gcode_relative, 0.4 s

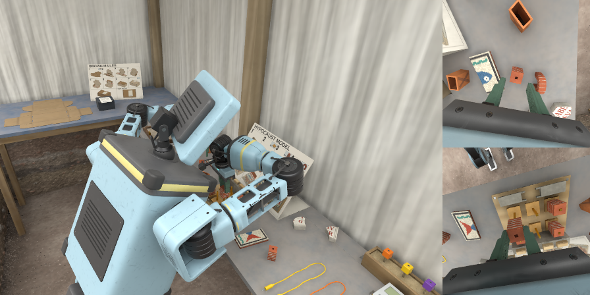R 398 14 987, 12 -2 -99, 19 98 0, 29. L 539 358 941, 1 0 -100, -78 62 -1, 44. Base. Camera -292 -731 1738, 58 65 -48, 76 -65 4

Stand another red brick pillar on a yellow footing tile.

T1 G91 G1 X-1.5 Y-1.0 Z-18.1 A0.0 B0.0 C0.0 S22.3
T2 G91 G1 X-0.4 Y-1.4 Z-41.8 A0.0 B0.1 C0.5 S22.3
